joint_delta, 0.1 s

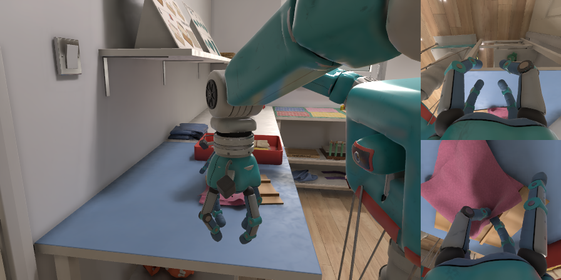R joints 110 57 -108 108 105 -62 162, 458 -196 50, 1 1 -100, -12 -99 -1, 0, tips 0 -9 121, 84 0 119, 0 5 119, -76 0 122. L joints 119 67 -108 116 -68 69 105, 424 225 120, -1 1 -100, 74 67 0, 43, tips 0 29 123, 28 0 123, 0 -28 123, -28 0 123. Torso joints 296. Base. Camera 405 646 371, 12 -96 -24, -99 -13 0

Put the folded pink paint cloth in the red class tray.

R509516484505504504479500t500516489i500500499m500479484r500500500 L499500500500499499500501t500501500i500500500m500499500r500500500 B500500500
